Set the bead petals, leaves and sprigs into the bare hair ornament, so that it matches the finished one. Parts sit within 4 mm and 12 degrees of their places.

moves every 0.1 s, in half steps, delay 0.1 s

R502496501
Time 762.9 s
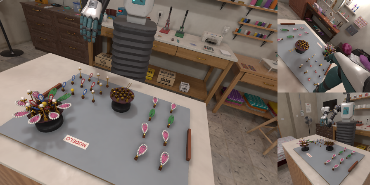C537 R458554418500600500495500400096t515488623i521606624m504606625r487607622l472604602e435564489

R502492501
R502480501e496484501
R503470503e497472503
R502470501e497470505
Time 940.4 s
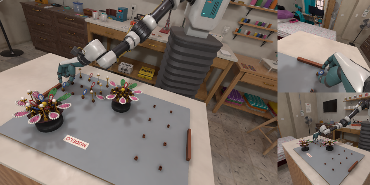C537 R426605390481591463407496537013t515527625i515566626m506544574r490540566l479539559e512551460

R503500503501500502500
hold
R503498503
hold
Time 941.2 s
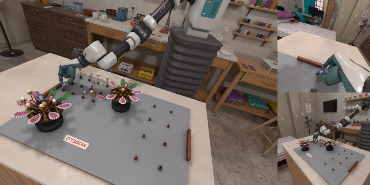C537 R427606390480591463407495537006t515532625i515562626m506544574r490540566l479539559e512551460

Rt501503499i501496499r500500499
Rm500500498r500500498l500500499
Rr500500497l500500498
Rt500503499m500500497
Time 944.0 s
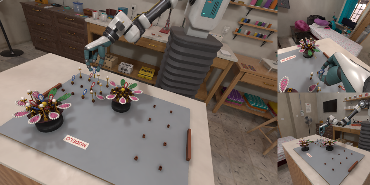C537 R468577383507593464404496471006t515532625i516561626m506544571r490541563l478539557e505555485

R583500485500460500500
R581508484502462499500
R577518485502464499500
R565524486500468500500
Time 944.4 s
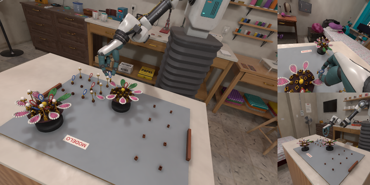C537 R484579380516593468416496446006t516532624i516561625m506544571r490541563l478539557e510560486

R549524491500476500500t499503499
R530516496500486500500
R514508498
R504502501
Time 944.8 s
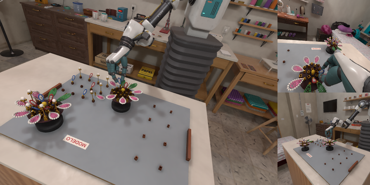C537 R491583379520593470423496437005t515532624i516561625m506544571r490541563l478539557e513562486

hold
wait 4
R501498498
hold
hold
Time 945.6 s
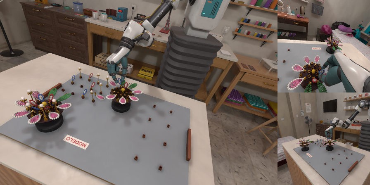C537 R491583379520593470423496437005t515532624i516561625m506544571r490541563l478539557e513563486

hold
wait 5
R502502501
R501506502
R501508502499500498500
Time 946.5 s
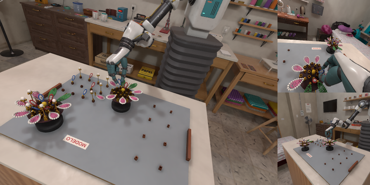C537 R491584379520593470423496437005t515532624i516561625m506544571r490541563l478539557e514563486

R501506502
R502506501
R502504501
R504502501
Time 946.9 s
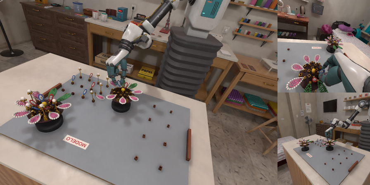C537 R491586379521593470423497437005t515532624i516561625m506544571r490541563l478539557e514563487

hold
R502500501
R500500500
hold
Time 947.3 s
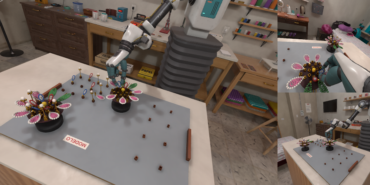C537 R491587379521593470423497437005t515532624i516561625m506544571r490541563l478539557e514563487

R502498499
hold
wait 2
R504498501
R504500501501502502500
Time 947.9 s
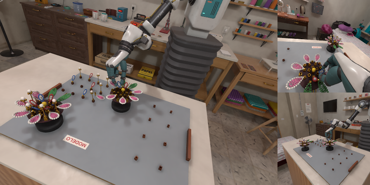C537 R491587379521593470423497437005t515532624i516561625m506544571r490541563l478539557e514563487

R504502499
R502502499500500500500
R502502499
R502502501
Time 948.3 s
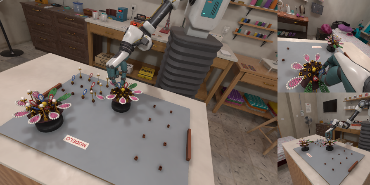C537 R491588379520593470422496437005t515532624i516561625m506544571r490541563l478539557e515564487

hold
R502498501
hold
hold
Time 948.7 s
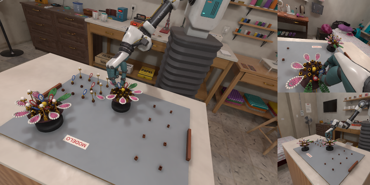C537 R491589379520593470422496437005t515532624i516561625m506544571r490541563l478539557e516564487

Rt500501500i500498500
Rt500499500i500499500
Rt500498500i500502500
Rt500497500i500503500
hold
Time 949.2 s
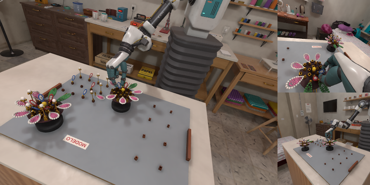C537 R491589379520593470422496437007t515530624i516562625m506544571r490541563l478539557e515564487

Rt500499500i500503500m500500501r500500501l500500501
Rm500500502r500500502l500500502
Ri499501500
R502494499t500499500m500500502r500500502l501500502
R502492499
R501482502
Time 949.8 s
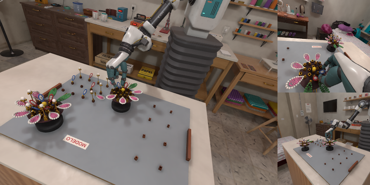C537 R491589379520593470422496437011t515529624i515565626m506544573r490541565l478539559e515564487

R497470505501504502500m500500501
R484462509503510503500t500499500i500501500
R467458515507516504500
R449466524510524508500t500499500
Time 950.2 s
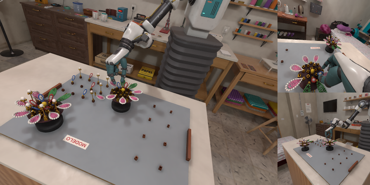C537 R489583380517594470420496441012t515528624i515566626m507543574r490541566l479539559e512561486

R436478530513532509500i500501500
R430488532515534508500
R426492533517536508500
R427496535517536508500
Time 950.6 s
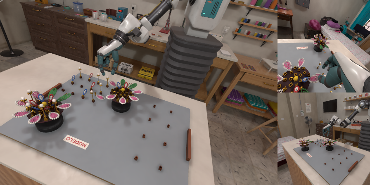C537 R476579385508597475410496457013t515527624i515567626m507544574r490541566l479539559e508558485

R428498532517536508500
R426504533518536505500
R428512532518536503500
R424528533518536503500
